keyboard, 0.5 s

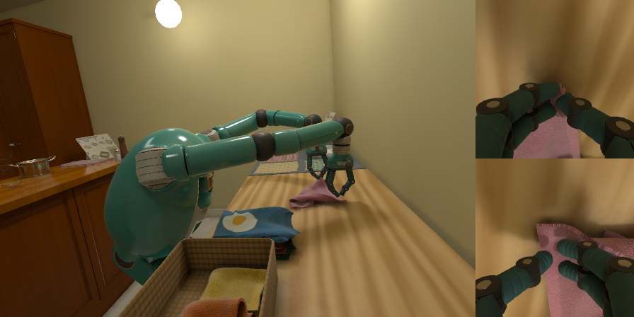R 332 337 899, -6 100 7, -100 -6 -2, 4, tips 0 -11 145, 12 10 147, -12 11 147. L 316 323 1086, -3 98 -21, 99 0 -15, 0, tips 0 9 146, 12 -4 146, -12 -5 147. Base. Camera 1156, -2 18 98, 99 12 0

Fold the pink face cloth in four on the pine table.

R> f4 x4 thumb 0 12 -5 index 0 -10 -3 middle 0 -10 -4
